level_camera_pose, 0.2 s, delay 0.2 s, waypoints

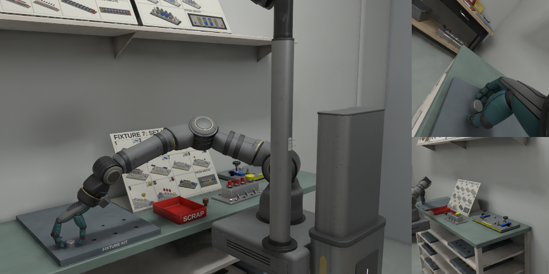R -370 432 948, 0 100 0, -97 0 -25, 33, tips 13 17 104, 18 62 106, 3 62 105. Base. Camera 463, 0 16 99, 100 1 0
R408608487500600500403500475033t500500500i500500500m500500500 B500500500

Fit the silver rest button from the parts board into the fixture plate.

R408608487500600500403500475024t500505500i500494500m500495500
